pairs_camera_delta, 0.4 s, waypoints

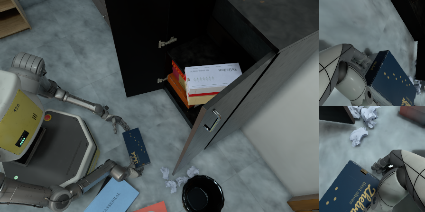R -150 382 1481, 4 -39 92, 52 79 32, 104, tips 9 -10 133, 25 112 135, 6 112 135, -11 113 131. L -264 171 1580, 50 84 -21, -54 11 -84, 104, tips 9 10 133, 25 -112 135, 7 -113 135, -11 -113 132. Camera 1608, 2 -44 -90

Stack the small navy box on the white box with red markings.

R: position x=-1 y=+13 z=+27 rotation rx=-0.4 ry=+0.2 rz=+0.1 thumb thumb_x=+0 thumb_y=+0 thumb_z=+0 index index_x=+1 index_y=-1 index_z=+0 middle middle_x=+0 middle_y=+0 middle_z=+0 ring ring_x=+0 ring_y=+0 ring_z=+0 | L: position x=+0 y=+16 z=+29 rotation rx=+0.2 ry=-0.2 rz=+0.2 thumb thumb_x=+1 thumb_y=+0 thumb_z=+0 index index_x=+0 index_y=+1 index_z=+0 middle middle_x=+0 middle_y=+1 middle_z=+0 ring ring_x=+0 ring_y=+0 ring_z=+0
